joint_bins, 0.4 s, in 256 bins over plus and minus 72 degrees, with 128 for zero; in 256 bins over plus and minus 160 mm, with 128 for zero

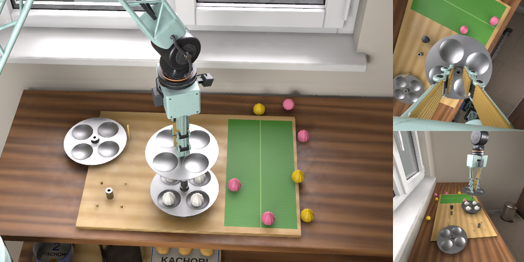R joints 52 32 123 0 26 19, 414 -492 242, 0 0 -100, -95 -32 0, 25. Torso joints 228. Base. Camera -663 -647 1509, 66 7 -75, 8 -100 -2

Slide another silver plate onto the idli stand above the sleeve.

128 131 129 128 125 128 21 128 128 128 128
